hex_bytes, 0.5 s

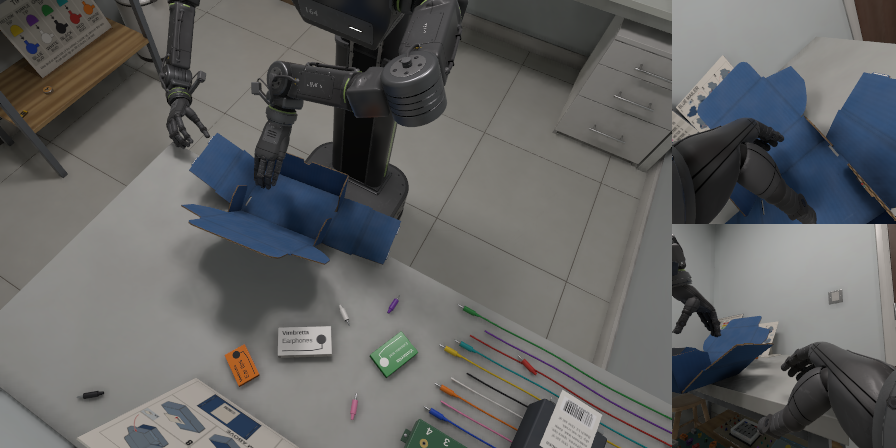R -334 908 782, 60 50 -63, -36 -54 -76, 63, tips 13 1 104, 18 77 105, 3 77 105, -11 78 102, -23 78 91. L -126 815 622, 0 100 0, 39 0 92, 81, tips 13 11 103, 17 -88 105, 3 -90 106, -10 -90 102, -23 -88 86. Base. Camera 1740, 3 86 50, 100 -3 0

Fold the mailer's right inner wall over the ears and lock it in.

8098038088057F87FE3968008008008008008008008008008008008008008008007F37FE8018008008000008008008008008008008008008008008008008008008007F6BC1800
